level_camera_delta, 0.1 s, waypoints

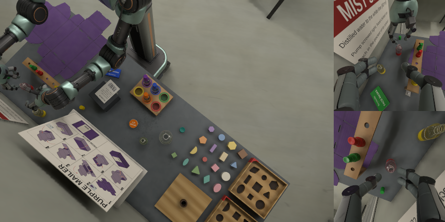R -758 1153 350, 0 100 0, -15 0 -99, 34, tips 0 -26 146, 12 25 147, -12 25 147. L -608 1067 249, -75 64 18, 34 14 93, 54, tips 0 36 145, 12 -35 147, -12 -35 147. Base. Camera 1303, 0 99 17, 100 0 0

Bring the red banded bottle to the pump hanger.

R500530500500500500499t500500500i500500500m500500500 L499499501500500500501t500500500i500500500m500500500 B500500500
